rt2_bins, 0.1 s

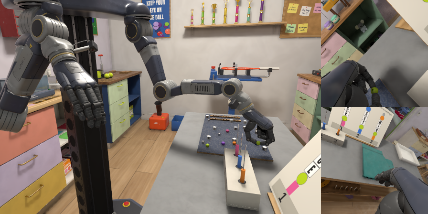R 355 -239 250, 0 0 -100, 100 0 0, 96, tips 15 -12 123, 21 106 124, 4 106 125, -13 107 122, -28 104 102. L 635 276 55, 1 -1 -100, -98 -20 0, 3, tips 18 -33 106, 18 -58 108, 6 -44 68, -10 -41 61, -22 -40 55. Base. Camera 826 -493 412, -64 72 -28, 75 66 -2

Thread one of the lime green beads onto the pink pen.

0 128 128 128 128 128 128 0 128 128 128 128 128 128 128 128 128 128 128 128 128 128 128 124 119 143 129 129 134 254 128 128 128 128 128 128 128 128 128 128 128 128 128 128 128 128 128 128
